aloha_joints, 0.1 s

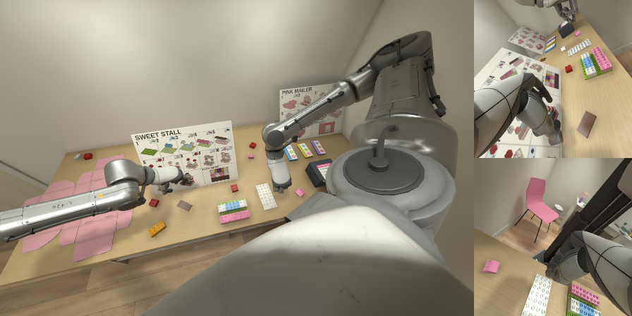R joints 65 84 -101 137 104 -66 -102, 282 -356 139, -4 -8 -100, -92 38 1, 0, tips 17 43 134, 19 56 136, 7 47 74, -11 45 66. L joints 66 44 -94 116 55 -32 9, 513 -4 124, 6 -1 -100, -6 100 -2, 26, tips 15 -21 123, 17 -79 124, 7 -47 81, -11 -44 71. Torso joints 822. Base. Head -33 52. Camera 118 -42 733, 51 -33 -79, -54 -84 0
[1.158, 0.770, -1.633, 2.020, 0.956, -0.558, 0.157, 0.25, 0.015, -0.021, 0.123, 0.017, -0.079, 0.124, 0.007, -0.047, 0.081, -0.011, -0.044, 0.071, 1.132, 1.469, -1.768, 2.394, 1.814, -1.145, -1.788, 0.00, 0.017, 0.043, 0.134, 0.019, 0.056, 0.136, 0.007, 0.047, 0.074, -0.011, 0.045, 0.066, 0.822, 0.000, 0.000, 0.000, -0.569, 0.912]

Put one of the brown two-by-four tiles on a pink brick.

[0.990, 0.756, -1.545, 2.024, 0.722, -0.656, 0.371, 0.18, 0.015, -0.021, 0.122, 0.017, -0.080, 0.124, 0.006, -0.047, 0.081, -0.011, -0.044, 0.072, 1.132, 1.493, -1.767, 2.387, 1.823, -1.163, -1.816, 0.00, 0.018, 0.047, 0.133, 0.019, 0.053, 0.135, 0.007, 0.047, 0.074, -0.011, 0.045, 0.066, 0.822, 0.000, 0.000, 0.000, -0.566, 0.912]
